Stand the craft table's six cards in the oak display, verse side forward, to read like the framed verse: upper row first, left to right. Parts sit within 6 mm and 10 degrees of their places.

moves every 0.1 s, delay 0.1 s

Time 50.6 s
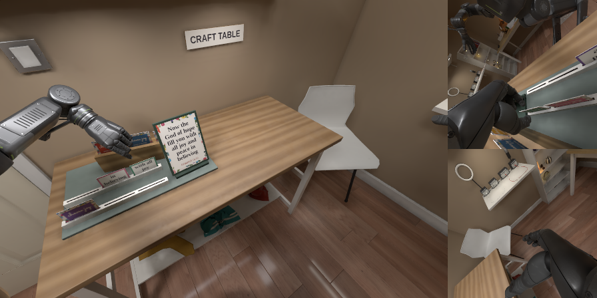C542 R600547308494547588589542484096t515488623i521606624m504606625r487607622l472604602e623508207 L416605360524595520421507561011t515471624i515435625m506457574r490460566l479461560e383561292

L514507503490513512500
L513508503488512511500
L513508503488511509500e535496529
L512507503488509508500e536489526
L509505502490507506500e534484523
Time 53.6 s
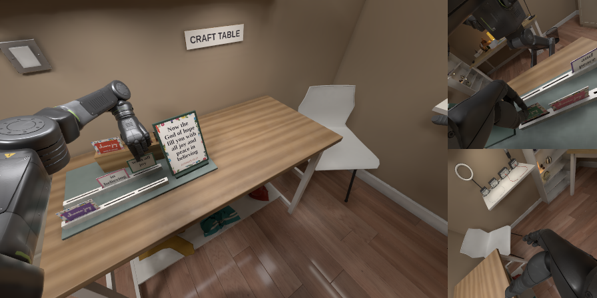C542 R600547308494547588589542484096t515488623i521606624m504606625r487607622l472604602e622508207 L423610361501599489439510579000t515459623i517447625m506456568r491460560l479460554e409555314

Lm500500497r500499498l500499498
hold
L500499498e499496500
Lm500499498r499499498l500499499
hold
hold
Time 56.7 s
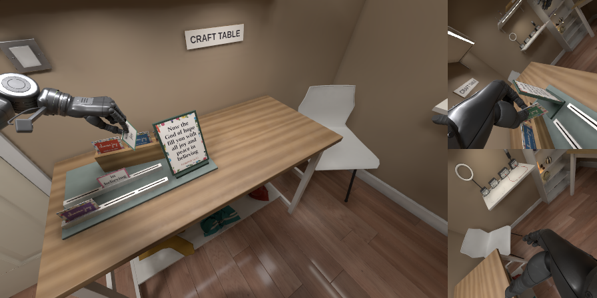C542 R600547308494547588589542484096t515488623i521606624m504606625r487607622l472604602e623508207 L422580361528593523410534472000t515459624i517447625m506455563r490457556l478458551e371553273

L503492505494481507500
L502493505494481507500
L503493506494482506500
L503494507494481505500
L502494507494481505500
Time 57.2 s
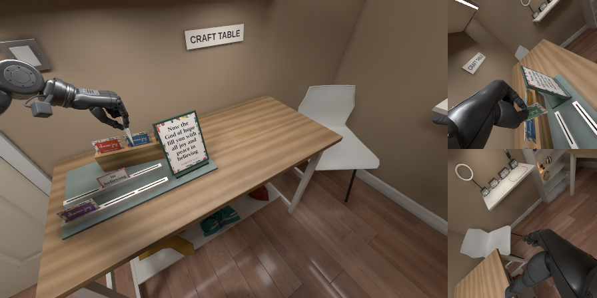C542 R600547308494547588589542484096t515488623i521606624m504606625r487607622l472604602e622508207 L422577364510598518421519441000t515459624i517447625m506455563r490457556l478458551e371552273

L502494507494480504500
L502494507495480504500e505492510
Re500498500 L503495507495480503500e506490510
L502496508495480502500
L502497508496480500500
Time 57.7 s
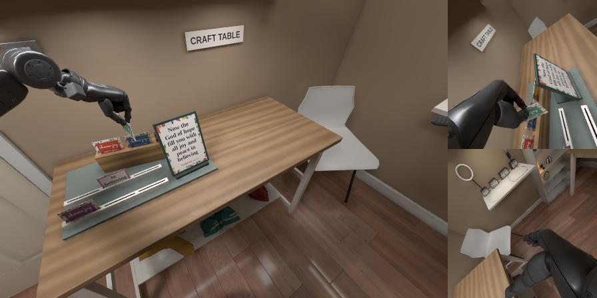C542 R600547308494547588589542484096t515488623i521606624m504606625r487607622l472604602e623508207 L423575367499599511442508419000t515459624i517447625m506455563r490457556l478458551e374549278

L501497509496480500500
L502496509497480499500
L501496509497480499500
L501497509498479499500
L502498510498479498500
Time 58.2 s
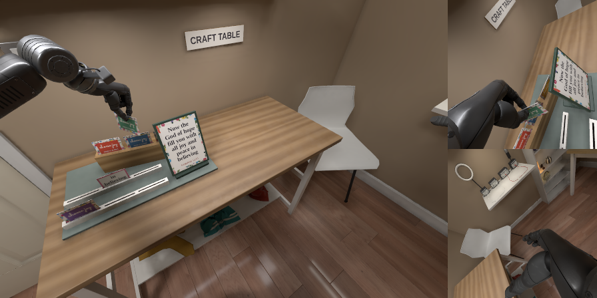C542 R600548308494547588589542484096t515488623i521606624m504606625r487607622l472604602e622508207 L423574371497600502478501403000t515459624i517447625m506455563r490457556l478458551e377546284

L502499510499480498500
L502499511499480498500e510491511
L502500511499480498500
L502500512499479498500
L502501513499479499500
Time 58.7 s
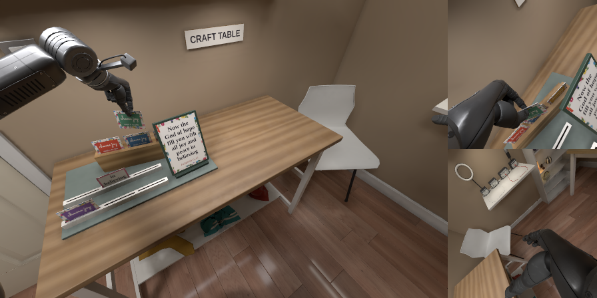C542 R600547308494547588589542484096t515488623i521606624m504606625r487607622l472604602e622508207 L424573376500600499513499401000t515459624i517447625m506455563r490457556l478458551e382542290

L503504516500480499500
L505509523500484500500
L508515532500489500500
L512524538500494500500
L515533539e530506526
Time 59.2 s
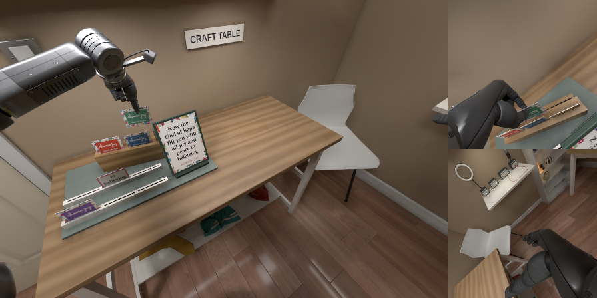C542 R600547308494547588589542484096t515488623i521606624m504606625r487607622l472604602e622508207 L426577387503600498543497410000t515459624i517447625m506455563r490457556l478458551e392540300

L518541534
L519545527
L520546516
L519542507
L516533499
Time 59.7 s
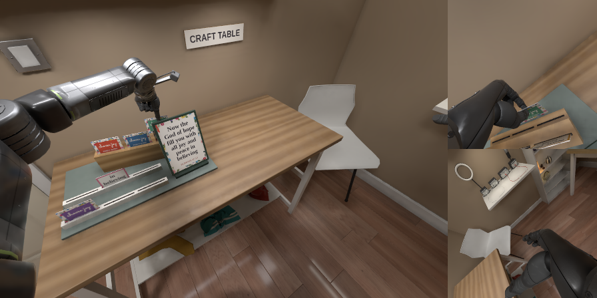C542 R600547308494547588589542484096t515488623i521606624m504606625r487607622l472604602e622508206 L434597402503600498545497411000t515459624i517447625m506455563r490457556l478458551e406547311

L512524496
L506512496
hold
L500499499
hold
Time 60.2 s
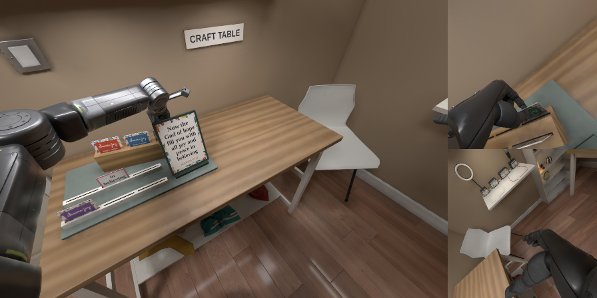C542 R600547308494547588589542484096t515488623i521606624m504606625r487607622l472604602e622508206 L440608402503600498545497411000t515459624i517447625m506455563r490457556l478458551e408552313

hold
L500499499
L500501499
L500502498500500499500e500498500
L500502498
L500501499
L500503499
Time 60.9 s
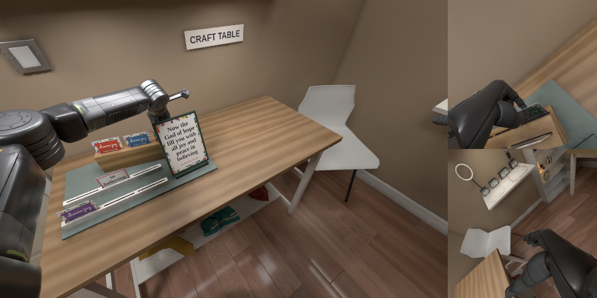C542 R600547308494547588589542484096t515488623i521606624m504606625r487607622l472604602e622508207 L440610402504600498545497411000t515459623i517447625m506455563r490457556l478458551e408551313

L500504499
L501504498
L500504498
L500503499
L500502499
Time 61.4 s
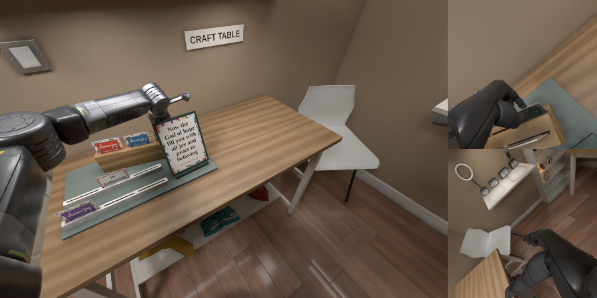C542 R600547308494547588589542484096t515488623i521606624m504606625r487607622l472604602e622508207 L440612402504600498545497411000t515459624i517447625m506455563r490457556l478458551e408553313

hold
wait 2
Lt501493498i501507498
L499499499t500498499i500503499
Lt500501500i500499500
L499499500t500501500
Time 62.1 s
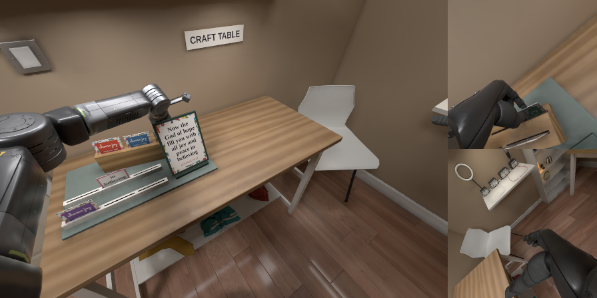C542 R600547308494547588589542484096t515488623i521606624m504606625r487607622l472604602e622508207 L440613402504600498545497411000t515459624i516447625m506455563r490457556l478458551e408553313

Lt500502500i500498500
L500498501t500502500i500497500
L499495503t500506500i499494500m500500502r500501501l500501501
L499491504t501510500i499491500r500501502l500502504
L499485503t501510500m500501507r500502506l500501503
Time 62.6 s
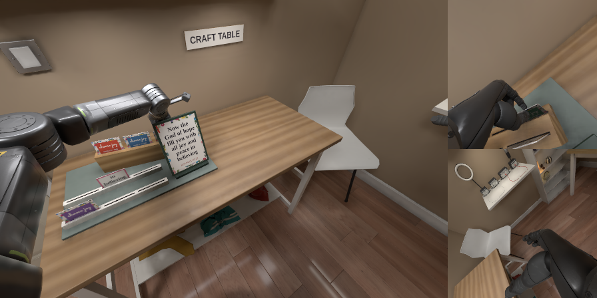C542 R600547308494547588589542484096t515488623i521606624m504606625r487607622l472604602e622508207 L440612403504600498545497411000t515464624i516443625m506455563r490457556l478459551e408553314

L499481501t500505500m500501504r500501504l501502503
L498478499i499498500m500502505r500503504l501501504
L495476496t499499500m500501504r500501505l501501504
L492470490l500499503
L488465483500499499500m500500502r500499503l500500502e481485487
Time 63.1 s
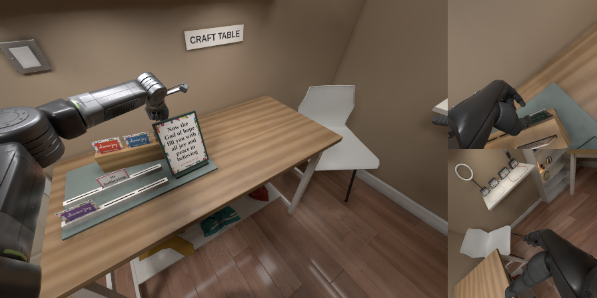C542 R600547308494547588589542484096t515488623i521606624m504606625r487607622l472604602e622508207 L439603403504600498545497411010t515472624i515436625m507458571r490461563l479461558e408550313

L482465472501498496500m500499502e468485477
L477470463503498494500e458490468
L473478457504497493500
L472486454503497493500
L471493452503496492500
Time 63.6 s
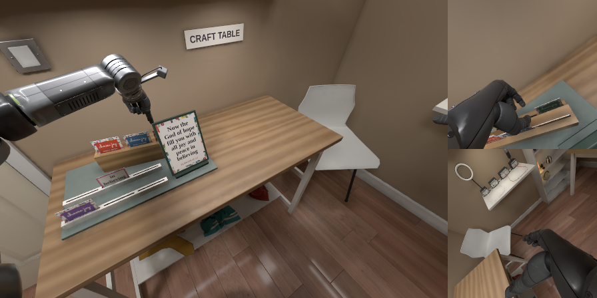C542 R600547308493547588589542484096t515488623i521606624m504606625r487607622l472604602e622508207 L430588389510599503547497412010t515471624i515435625m507457574r490460566l478461560e391544300

L472499451503497492500
L473503452504497492500
L473506452504497493500
L473509452504496493500
L473512452504496492500
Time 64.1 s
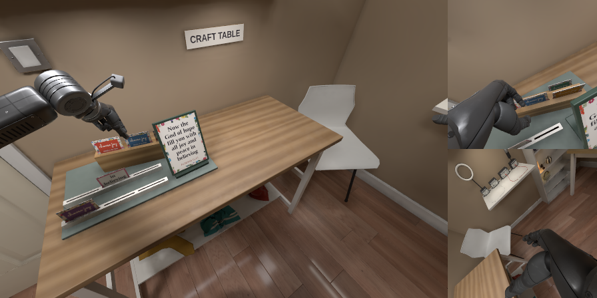C542 R600547308494547588589542484096t515488623i521606624m504606625r487607622l472604602e622508207 L416588365523597511552497415010t515471624i515435625m507457574r490460566l478461560e372551275

L474514453504497492500
Re500500501 L474515454504497492500e490520433
L475517455504497493500e497522433
L476519456504497493500e503522432
L475522456504497493500e509518430
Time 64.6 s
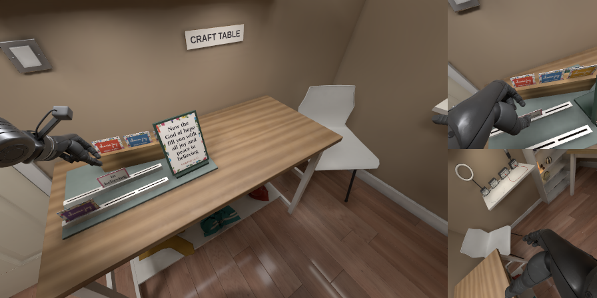C542 R600547308494547588589542484096t515488623i521606624m504606625r487607622l472604602e623509207 L403595342534592520557497418010t515471624i515435625m507457574r490460566l478461560e365561242

L476523458504497493500e515517433
L479524462504497494500e519516442
L482523467504497494500
L486520476503497495500
L490517484502498497500
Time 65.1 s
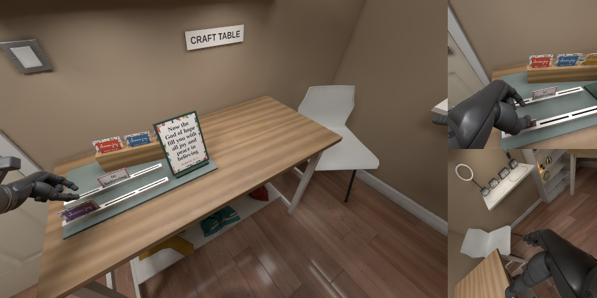C542 R600547308494547588589542484096t515488623i521606624m504606625r487607622l472604602e623509208 L392607322543585529561497421010t515471624i515435625m507457574r490460566l478461560e373570211

L495510493
hold
L501500501500500500500
L501499501
hold
L500501500t500496500i500503500
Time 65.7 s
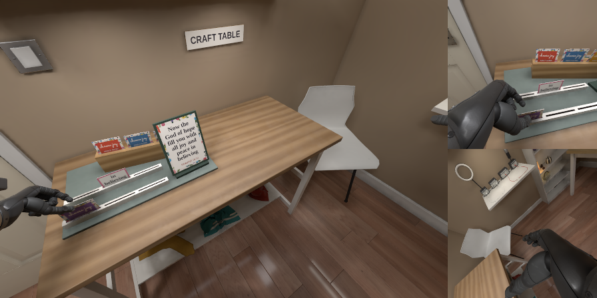C542 R600547308494547588589542484096t515488623i521606624m504606625r487607622l472604602e623509208 L389611317545583532562497422010t515471624i515435625m507457574r490460566l478461560e376571204

L501505500
L501508501i500503500
L501509501t500497500i500504500
L501509501t500497500
L501506501t500497500i500504500
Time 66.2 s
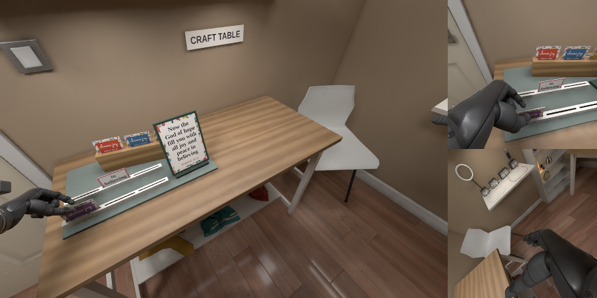C542 R600547308494547588589542484096t515488623i521606624m504606625r487607622l472604602e623509208 L389614317545583532562497422004t515467624i515439625m507457574r490460566l478461560e376572204

L501504501t500497500i500504500
Lt500497500i500504500
Lt500497500i500504500
Lt500497500i500504500
L500497500t500497500i501504500
